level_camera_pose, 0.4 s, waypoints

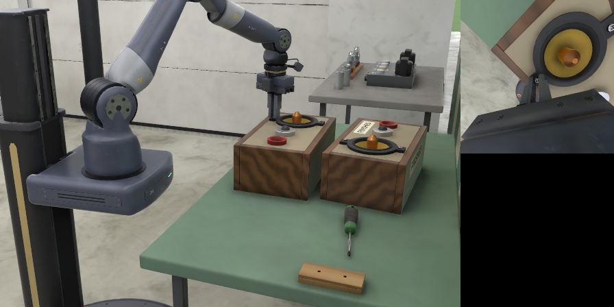R 133 424 1560, 0 100 1, 73 1 -68, 9. Base. Camera 575, 0 33 94, 100 0 0
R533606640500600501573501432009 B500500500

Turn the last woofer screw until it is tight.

R533606640500600501594500466024
